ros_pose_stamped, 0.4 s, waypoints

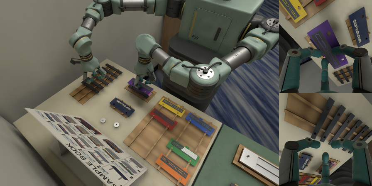R 503 -382 82, -10 0 -100, -99 -4 10, 31, tips 0 -23 133, 20 12 133, -20 12 133. L 372 -152 91, 5 1 -100, 100 5 5, 24, tips 0 25 134, 13 -10 131, -14 -11 132. Base. Camera 820 204 708, -49 -41 -77, -65 76 1
right_pose: {position: {x: 0.5034, y: -0.3823, z: 0.0816}, orientation: {x: 0.722, y: -0.690, z: -0.036, w: 0.034}}
right_gripper: {position: 0.0305}
right_thumb: {thumb_x: 0.0000, thumb_y: -0.0230, thumb_z: 0.1328}
right_index: {index_x: 0.0203, index_y: 0.0118, index_z: 0.1327}
right_middle: {middle_x: -0.0201, middle_y: 0.0116, middle_z: 0.1326}
left_pose: {position: {x: 0.3715, y: -0.1523, z: 0.0913}, orientation: {x: 0.691, y: 0.723, z: 0.019, w: 0.016}}
left_gripper: {position: 0.0241}
left_thumb: {thumb_x: 0.0000, thumb_y: 0.0255, thumb_z: 0.1337}
left_index: {index_x: 0.0134, index_y: -0.0105, index_z: 0.1314}
left_middle: {middle_x: -0.0143, middle_y: -0.0105, middle_z: 0.1315}
base: {forward: 0.0000, left: 0.0000, turn_left: 0.000}

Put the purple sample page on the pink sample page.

right_pose: {position: {x: 0.5278, y: -0.4198, z: 0.0435}, orientation: {x: 0.721, y: -0.690, z: -0.039, w: 0.039}}
right_gripper: {position: 0.0303}
right_thumb: {thumb_x: 0.0000, thumb_y: -0.0230, thumb_z: 0.1332}
right_index: {index_x: 0.0203, index_y: 0.0119, index_z: 0.1330}
right_middle: {middle_x: -0.0199, middle_y: 0.0115, middle_z: 0.1324}
left_pose: {position: {x: 0.3419, y: -0.1792, z: 0.0779}, orientation: {x: 0.690, y: 0.723, z: 0.024, w: 0.021}}
left_gripper: {position: 0.0094}
left_thumb: {thumb_x: 0.0000, thumb_y: 0.0194, thumb_z: 0.1307}
left_index: {index_x: 0.0115, index_y: -0.0065, index_z: 0.1296}
left_middle: {middle_x: -0.0137, middle_y: -0.0071, middle_z: 0.1309}
base: {forward: 0.0000, left: -0.0001, turn_left: 0.000}
